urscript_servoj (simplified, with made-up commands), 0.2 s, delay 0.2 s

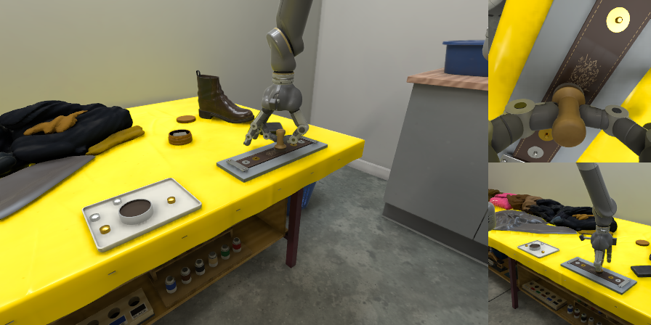R joints 35 60 -3 92 -4 32 -54, 517 -349 45, 0 0 -100, 100 9 0, 15, tips 0 -21 157, 30 98 175, 0 17 159, -30 98 175. Torso joints 856. Base. Camera 233 342 338, 46 -77 -44, -86 -51 -2
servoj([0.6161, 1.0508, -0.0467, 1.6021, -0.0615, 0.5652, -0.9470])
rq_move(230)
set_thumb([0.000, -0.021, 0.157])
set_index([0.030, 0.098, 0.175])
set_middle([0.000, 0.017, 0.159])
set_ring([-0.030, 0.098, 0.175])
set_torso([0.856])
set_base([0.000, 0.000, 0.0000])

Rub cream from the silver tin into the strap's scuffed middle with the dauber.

servoj([0.6241, 1.0637, -0.0453, 1.5776, -0.0673, 0.5806, -0.9553])
rq_move(255)
set_thumb([0.000, -0.007, 0.150])
set_middle([0.000, -0.006, 0.146])
set_base([0.000, 0.000, -0.0001])
